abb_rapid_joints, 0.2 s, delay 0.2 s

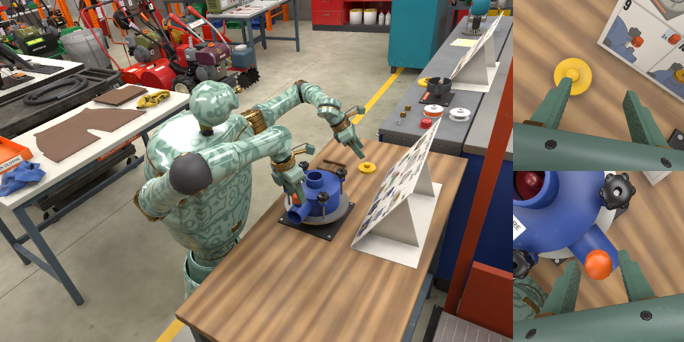R joints 144 13 -104 111 -86 77 5, 416 29 1018, 17 15 -98, 90 -43 9, 44. L joints 120 88 -95 134 -146 105 38, 463 414 966, 48 23 -84, 43 -90 0, 60. Torso joints 213. Base. Camera 879 -692 1717, -53 63 -57, 81 57 -13
T_ROB_R: MoveAbsJ [144.0,12.7,-104.4,111.4,-85.9,77.0,5.5], vmax, fine, tool0;
T_ROB_R: g_MoveTo 43.6;
T_ROB_L: MoveAbsJ [120.5,88.1,-95.3,134.0,-145.7,105.4,37.7], vmax, fine, tool0;
T_ROB_L: g_MoveTo 59.5;
Set_torso [213.4];
Set_base [0.0,0.0,0.0];

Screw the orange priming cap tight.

T_ROB_R: MoveAbsJ [141.9,6.4,-105.1,99.4,-80.7,91.3,-43.8], vmax, fine, tool0;
